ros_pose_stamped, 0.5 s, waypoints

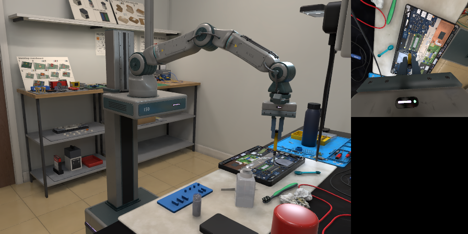R 751 64 135, 2 0 -100, -91 -40 -2, 10. Base. Camera 1150 -848 409, -69 69 -23, 70 71 2
pose: {position: {x: 0.7509, y: 0.0642, z: 0.1350}, orientation: {x: -0.838, y: 0.546, z: -0.008, w: 0.006}}
gripper: {position: 0.0104}
base: {forward: 0.0000, left: 0.0000, turn_left: 0.000}

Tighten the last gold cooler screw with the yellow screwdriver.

pose: {position: {x: 0.7529, y: 0.0656, z: 0.1349}, orientation: {x: -0.961, y: 0.278, z: -0.008, w: 0.006}}
gripper: {position: 0.0000}
